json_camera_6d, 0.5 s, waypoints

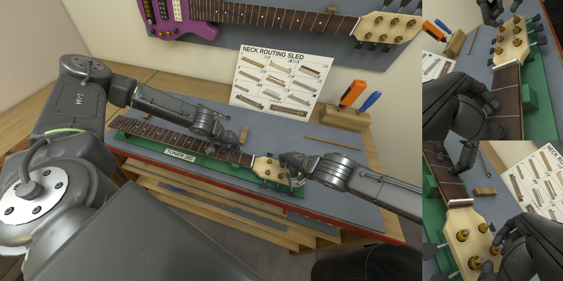R 251 105 574, 0 61 79, -16 -78 60, 13, tips 14 22 90, 15 58 92, 5 36 62, -8 33 56, -18 32 50. L 70 45 644, 0 61 79, -97 18 -14, 20, tips 12 -23 104, 18 -55 105, 3 -56 105, -10 -56 102, -23 -58 92. Base. Head 33 52. Camera 617, 0 -61 -79
{"right": {"position": [0.251, 0.105, 0.574], "rotation": [-0.987, 0.127, -0.095, -0.159, -0.781, 0.605], "gripper": 0.013, "thumb": [0.014, 0.022, 0.090], "index": [0.015, 0.058, 0.092], "middle": [0.005, 0.036, 0.062], "ring": [-0.008, 0.033, 0.056], "little": [-0.018, 0.032, 0.050]}, "left": {"position": [0.070, 0.045, 0.644], "rotation": [0.227, 0.768, -0.599, -0.974, 0.181, -0.138], "gripper": 0.020, "thumb": [0.012, -0.023, 0.104], "index": [0.018, -0.055, 0.105], "middle": [0.003, -0.056, 0.105], "ring": [-0.010, -0.056, 0.102], "little": [-0.023, -0.058, 0.092]}, "base": [0.000, 0.000, 0.000], "head": [0.583, 0.909]}

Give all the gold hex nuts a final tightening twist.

{"right": {"position": [0.252, 0.115, 0.587], "rotation": [-0.987, 0.127, -0.095, -0.159, -0.780, 0.606], "gripper": 0.013, "thumb": [0.014, 0.022, 0.090], "index": [0.015, 0.058, 0.092], "middle": [0.005, 0.036, 0.062], "ring": [-0.008, 0.033, 0.056], "little": [-0.017, 0.032, 0.050]}, "left": {"position": [0.069, 0.049, 0.651], "rotation": [0.228, 0.767, -0.600, -0.974, 0.182, -0.137], "gripper": 0.020, "thumb": [0.014, -0.023, 0.105], "index": [0.018, -0.056, 0.106], "middle": [0.003, -0.055, 0.105], "ring": [-0.010, -0.056, 0.102], "little": [-0.023, -0.057, 0.092]}, "base": [0.000, 0.000, 0.000], "head": [0.582, 0.909]}
